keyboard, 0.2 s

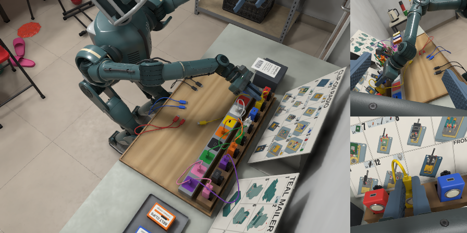R 345 965 734, 78 39 -49, -53 1 -85, 12. L 299 776 1055, -58 19 -79, -56 61 56, 110. Base. Camera 1081, 0 84 55, 100 0 0

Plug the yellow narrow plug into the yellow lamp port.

R> a1 r13 x12
